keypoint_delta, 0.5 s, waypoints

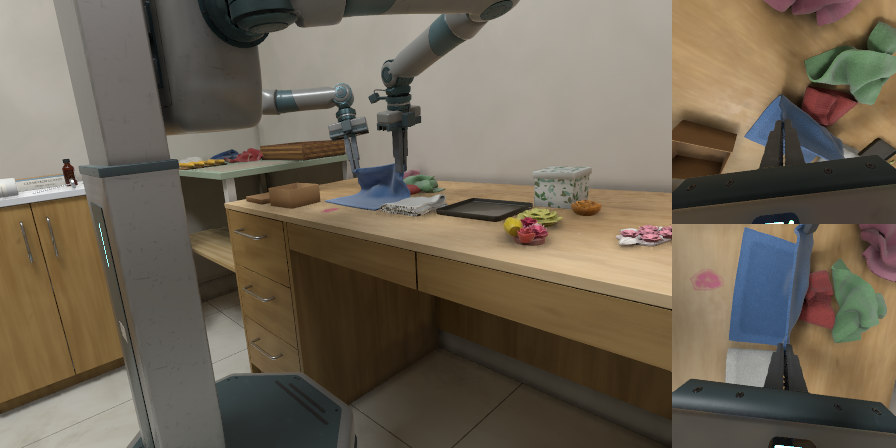R 178 126 1170, 1 98 18, 80 -12 59, 3. L 55 140 1357, 9 95 -31, 98 -14 -15, 4. Base. Camera 962, -2 23 97, 100 9 0

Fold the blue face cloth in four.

R433530451550491534555476536 L451516460524500527534503526 B500500500
